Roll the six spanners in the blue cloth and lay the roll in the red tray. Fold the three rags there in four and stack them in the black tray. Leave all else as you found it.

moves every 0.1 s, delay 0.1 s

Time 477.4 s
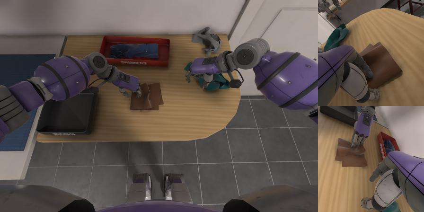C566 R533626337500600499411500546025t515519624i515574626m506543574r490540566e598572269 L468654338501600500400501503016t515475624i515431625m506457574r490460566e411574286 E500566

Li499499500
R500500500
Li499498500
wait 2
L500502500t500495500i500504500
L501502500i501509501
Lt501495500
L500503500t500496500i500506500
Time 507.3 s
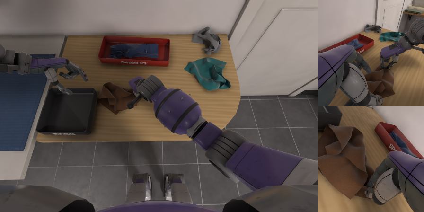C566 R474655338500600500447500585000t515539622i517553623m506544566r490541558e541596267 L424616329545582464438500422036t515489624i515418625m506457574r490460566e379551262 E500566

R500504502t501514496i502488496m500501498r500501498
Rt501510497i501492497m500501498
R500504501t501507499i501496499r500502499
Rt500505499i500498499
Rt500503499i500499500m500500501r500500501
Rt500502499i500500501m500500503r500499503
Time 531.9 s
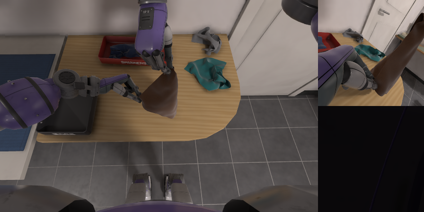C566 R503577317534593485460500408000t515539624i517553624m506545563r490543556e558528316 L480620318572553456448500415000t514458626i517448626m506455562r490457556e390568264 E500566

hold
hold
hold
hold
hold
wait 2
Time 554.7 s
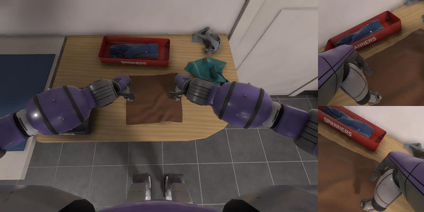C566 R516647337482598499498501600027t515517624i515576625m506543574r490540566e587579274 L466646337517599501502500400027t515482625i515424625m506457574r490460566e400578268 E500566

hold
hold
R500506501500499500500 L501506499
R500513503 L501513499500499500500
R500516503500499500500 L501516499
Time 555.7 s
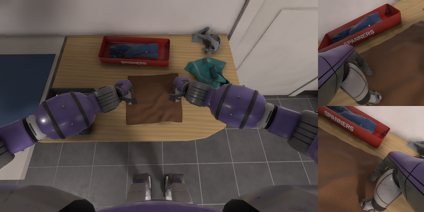C566 R516653339483598498496501600027t515517624i515576625m506543574r490540566e584581275 L467653336517598501504500400027t515482625i515424625m506457574r490460566e403581266 E500566

hold
R500502500 L500501500
R500503500 L500503500
R499504500 L501504500
R499504499 L501504500
R499504499 L501503500
R499505499 L501504500
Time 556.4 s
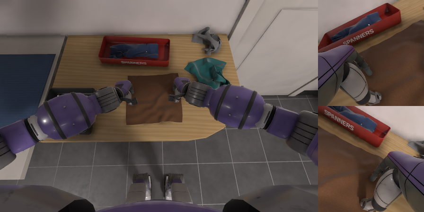C566 R515654339483598499496501600028t515517624i515576625m506543574r490540566e584581274 L467654336517598501504500400027t515482624i515424625m506457574r490460566e404581266 E500566

hold
hold
Lt501499500
L500504500500500500500
R500504499500500500500t501501500i501501500 L500503500499500500500
hold
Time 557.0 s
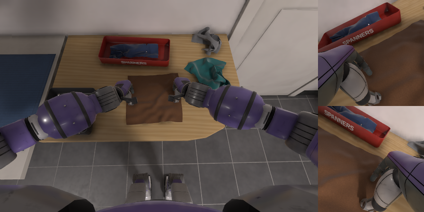C566 R515654339483598500496500600028t515517624i515576625m506543574r490540566e583582274 L467654337517598500504499400027t515482624i515424625m506457574r490460566e404581267 E500566

Lt501498500
hold
Ri500500501 L500503500499500500500
hold
Li501501501
R499503499t500502500i500499500 Lt500498500
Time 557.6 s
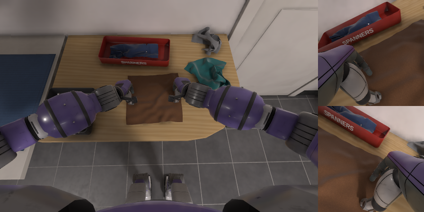C566 R515654339483598500496499600027t515517624i515576626m506543574r490540566e584582274 L467654337517598499504499400025t515481624i515425625m506457574r490460566e404581267 E500566

Rt500507500i500493500 Lt500493500i500505500
R499504500t500512500i500487500 Lt500489500i500510500
R500504500t500511500i501487500 Lt500489500i500513500
Rt499511500i500492499 Lt500492500
Rt500503500i501492499 Lt501485496i502516495m500500499r500500499
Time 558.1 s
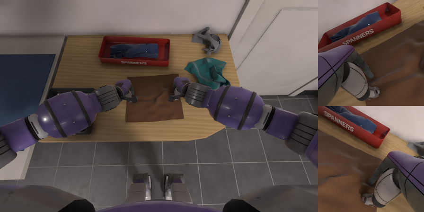C566 R515654340482598500496499600009t515530624i515565626m506543574r490540566e583582274 L467654337518598500504499400008t516469625i515436626m507457574r490460566e404581267 E500566

Rt500503500 L500504499t503473489i505527488m500500497r500500497
Rt500501499i500497499 Lt503468485i506529485
Rt501516495i502486495m500500498r500500498 L501502500t503474487i505523488m500500497r500500497
Rt503528489i505475489m500500497r500500497 L501503500m500500497r500500497
Rt503531486i505473486m500500497r500500497 Lt502475488m500500497
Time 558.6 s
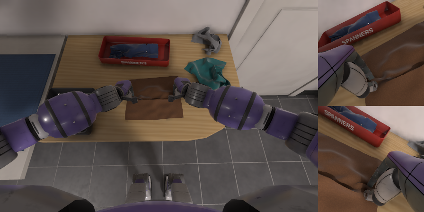C566 R515655339483598499496500600000t515539622i517553623m507544572r490540564e583582274 L467655337518598499504498400000t517459622i517446623m507456569r490460561e405581267 E500566

Rt504526487m500500497r500500497 Lt502477490i504522490m500500497r500500497
R500503500t504525488i505477488m500500497r500500497 L500504499t501481492i503519492m500500497
R500504500t503522490i504479490m500500497r500500497 Lt501484494i503516494m500500497r500499497
R500504500t502516494i502485494m500500497r500501497 Lt500488496i501511496m500500497
Rt502514495i502487495m500500497r500501497 Lt498492498i498507498r500499498
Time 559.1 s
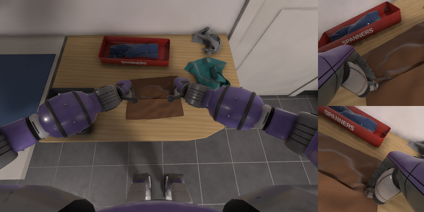C566 R515655340482598500496500600000t515540622i517553623m507544568r490541559e583582274 L467655337518598499504499400000t518460623i519446624m507456565r490459557e405581267 E500566

Rt502510497i502492497m500500497r500501497 Lt498495499i499504499m500499498r500499498
Rt501506499i501495499m500500497r500501498 Lt499497499i500502499r500499499
Rt501504500i500498500 L499505500t499498500i500501500m500499501r500499501
R500504501t501502500i500499500m500501499r500501500 L499504500t499499500m500500503r500500502
Rt501501500i500499500m500501501r500500501 L499504501t499500500i499500500m500501504r500501503
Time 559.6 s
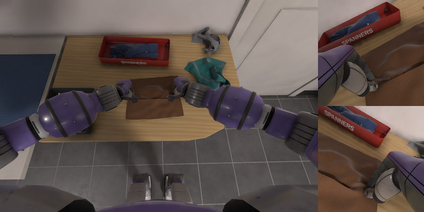C566 R515655340482598499496500600000t515539624i517554624m507544564r490542556e583582275 L467654337518598499504498400000t516460624i517445625m507455565r490457557e405581268 E500566

R500504501i500499500m500500503r500499503 Lm500501504r500501504
R500504501t501501500i500501500m500499504r500499503 Lt499500500i500499500m500501503r500501504
R500503502m500499504r500499503 L499504501i500499501m500500503
Rt501500500r500499503 Lt499501501r500501502
Rm500500503r500499503 L499504502t499501500m499500502
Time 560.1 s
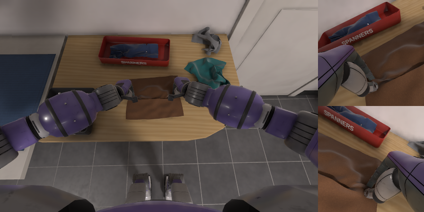C566 R515655340482598499496500600000t515538624i517555624m507544569r490541561e583582275 L467654337518598499504498400000t516462624i517445625m507456570r490459562e405581268 E500566

R500504501 Lt499500500m499500502r500500502
R500504502r500500502 L498504501m500500502
Rm499500501 L498503501r500500501
Rt499500500i499501501
R500503501m500500501r500500501
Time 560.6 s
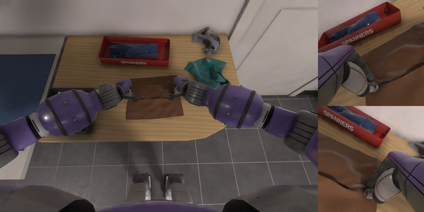C566 R515654341482598499496500600000t515537624i516555625m506544571r490540564e583582275 L467654338518598499504498400000t516462624i517445625m506456572r490459564e405581268 E500566

Rm500500501 L499503501
hold
Rt500501500m500500501 Lt499499500r500500501
Rt500506499i500497499 Lt499494499i500503499
Rt501512496i502491496m500500498r500500498 Lt500488496i501509496m500500498r500500498
Rt502517494i503486494m500500497r500500497 Lt501483494i503515494m500500497r500500497
R501502500m500500497 L499502501m500500497r500500497
Rm500500497r500500497 Lm500500497r500500497
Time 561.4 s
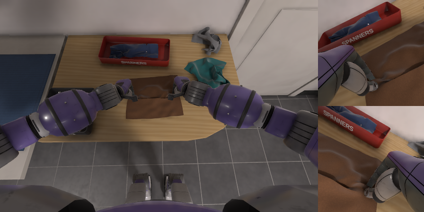C566 R515655341483598499496500600000t516539624i518554625m506544570r490540562e583582275 L467654338518598499504498400000t517460624i518446625m507456569r490459562e405581268 E500566

R500502500i501486494m500500497 Lt500484494m500500497
Rm500500497r500501497 Lm500500497r500500497
Rt501515494m500500497r500501497 Lm500500497
Rm500500497 Lm500500497r500499497
Rm500500497r500501498 Lm500499498
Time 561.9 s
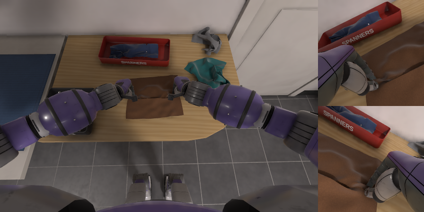C566 R515655341482598499496500600000t515539624i517553624m506544565r490541557e583582275 L467654338518598499504498400000t517460624i519446625m507456565r490459558e405581268 E500566

Rm500501498 Lm500499498
Rr500501499 Lr500499499
Rm500501499r500501499
R501500500 L500500500r500499499
R501496500 L500496500
R500489500t501512496i502489496 L500490500501501500500
R499482500t501507498i501494498 L500483500502501500500
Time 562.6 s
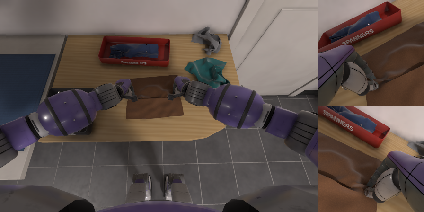C566 R515653340483598499496500600000t515540623i517554624m506545563r490543555e584581275 L467653338517598499504498400000t517460624i519446625m507455563r490457555e404580268 E500566

R500478500t500505498i500495498 L500479500
R500478500500501500500r500500501 L499478500501501500500
R499478499m500500501 L500478499
R498478497 L499477497
R498478496500501500500 L498478496
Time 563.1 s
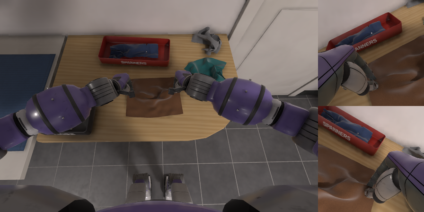C566 R515642340482598500497500600000t515539623i516554625m506545563r490543556e587578275 L467642337517598501502501400000t517460624i519446625m507455563r490457555e399577268 E500566

R498478494e506494504 L497478496500501500500
R497480492 L496480495
R496481492 L495481494499501500500e488487501
R494481490499501500500 L494481492
R492482488 L492482489500501500500
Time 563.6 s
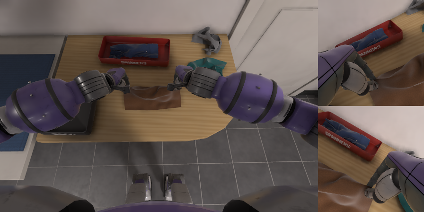C566 R513630336483598500498499600000t515539623i516554625m506545563r490543556e589576276 L465630335517598501501500400000t517460624i519446625m507455563r490457555e394571267 E500566

R490484485500501500500 L490484486500501500500
R489486483 L489487484
R489491482500501500500 L489491483499501500500
R489496482 L489495484
R489499482499501499500 L489498484500502500500
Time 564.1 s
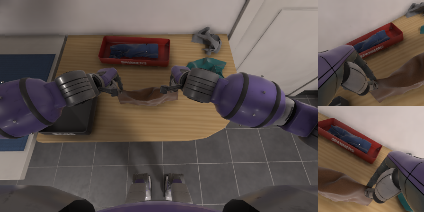C566 R508623328482598501500499600000t515539623i516554625m506545563r490543556e588578275 L459623327517598500500500400000t517460624i519446625m507455563r490457555e386564262 E500566

R488500481499502499500 L488500484500502500500
R489500482500502500500e492507498 L489501485
R491500485 L491501487500501500500
R495500491 L494501492
L498500497
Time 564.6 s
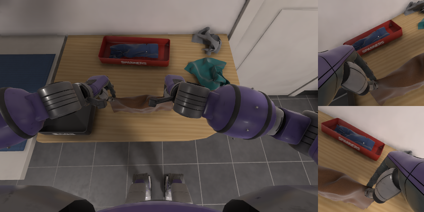C566 R503623320483599501503500600000t515539623i516554625m506545563r490543556e584581274 L454623319517599500497501400000t517460624i519446625m507455563r490457555e381559256 E500566

R499501499
L500500500
hold
hold
hold
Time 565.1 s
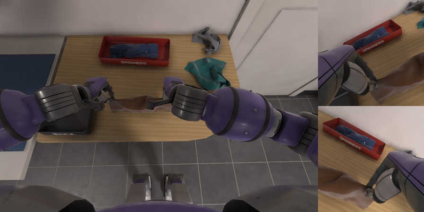C566 R503623319483599501502500600000t515539623i516554625m506545563r490543556e584582274 L454623319517599500497501400000t517460624i519446625m507455563r490457555e381559256 E500566

hold
hold
hold
hold
hold
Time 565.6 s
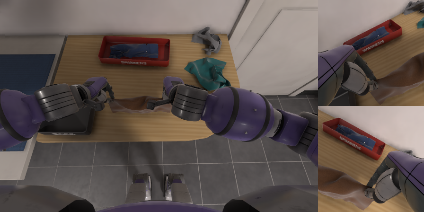C566 R503623319483599501502500600000t515539623i516554625m506545563r490543556e584582274 L454623319517599500497500400000t517460624i519446625m507455563r490457555e381559256 E500566

R500504502 L500504502
R500508504 L500508504
R499512507 L500512507
R499514509 L500514510499500500500
R499516511499501500500 L500516512
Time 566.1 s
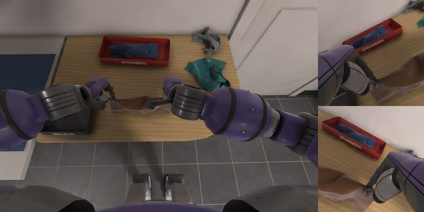C566 R502627321483599500502500600000t515539623i516554625m506545563r490543556e583582274 L454627321517599500497500400000t517460624i519446625m507455563r490457555e383562257 E500566

R500515513498501500500 L500515512498500500500
R501515514498500500500 L500514513498500500500
R501514514498500501500 L500514514498500500500
R500514514498500501500 L500514514498500500500
R500513515498500500500 L500514515498500500500
